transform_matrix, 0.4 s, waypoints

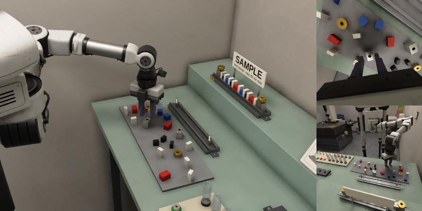R 705 63 63, 0 0 -100, 37 -93 0, 32. Base. Camera 5 -752 751, 58 63 -52, 74 -67 1
matrix: 0.931 0.366 0.004 0.705 0.366 -0.931 -0.003 0.063 0.002 0.004 -1.000 0.063; gripper: 0.032
base: 0.000 0.000 0.000

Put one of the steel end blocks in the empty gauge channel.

matrix: 0.937 0.349 0.004 0.702 0.349 -0.937 -0.003 0.061 0.002 0.004 -1.000 0.034
